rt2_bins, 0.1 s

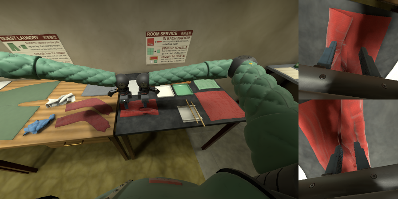R 624 -37 877, 0 0 -100, -100 2 0, 24. L 634 93 878, 0 0 -100, 100 -2 0, 47. Base. Head -7 46. Camera 143 -9 1431, 68 -8 -72, -12 -99 0

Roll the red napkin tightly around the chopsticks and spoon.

0 138 124 128 128 128 128 192 137 128 128 128 128 128 158 128 128 128 128 128
